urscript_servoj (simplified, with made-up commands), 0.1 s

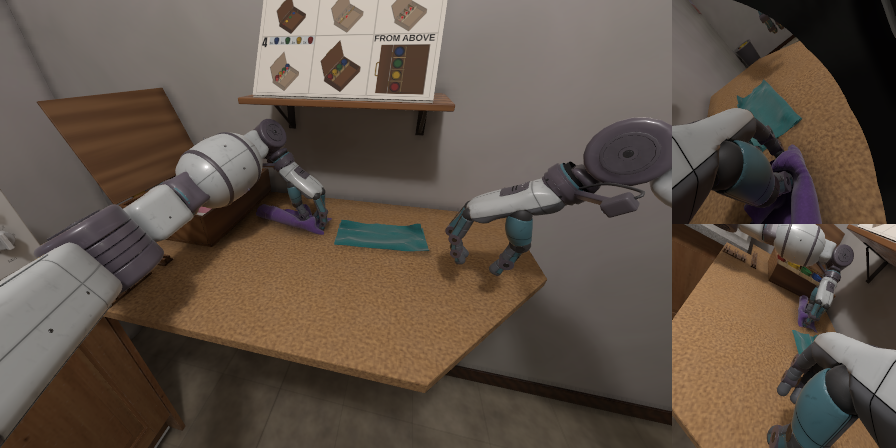R joints 110 60 -65 113 96 -69 -11, 681 -183 1007, 0 0 -100, 46 89 0, 40, tips 21 28 153, 30 88 155, 6 88 154. L joints 109 29 -59 52 101 -92 -77, 907 214 921, 2 1 -100, 13 99 2, 0, tips 26 -63 150, 30 -107 155, 6 -60 154. Torso joints 355. Base. Head 10 32. Camera 247 15 1328, 84 14 -52, 17 -99 0
right: servoj([1.9214, 1.0404, -1.1420, 1.9672, 1.6812, -1.1975, -0.1982])
right: rq_move(170)
right: set_thumb([0.021, 0.028, 0.153])
right: set_index([0.030, 0.088, 0.155])
right: set_middle([0.006, 0.088, 0.154])
left: servoj([1.9048, 0.5106, -1.0320, 0.9032, 1.7593, -1.6135, -1.3403])
left: rq_move(255)
left: set_thumb([0.026, -0.063, 0.150])
left: set_index([0.030, -0.107, 0.155])
left: set_middle([0.006, -0.060, 0.154])
set_torso([0.355])
set_base([0.000, 0.000, 0.0000])
set_head([0.1700, 0.5506])

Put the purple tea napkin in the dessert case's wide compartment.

right: servoj([1.9217, 1.0388, -1.1425, 1.9658, 1.6806, -1.1980, -0.1979])
right: set_index([0.030, 0.088, 0.154])
left: servoj([1.9059, 0.5106, -1.0358, 0.9010, 1.7528, -1.6139, -1.3438])
left: rq_move(196)
left: set_thumb([0.022, -0.031, 0.155])
left: set_index([0.030, -0.101, 0.155])
left: set_middle([0.006, -0.081, 0.156])
set_base([0.000, 0.000, -0.0001])
set_head([0.1676, 0.5502])
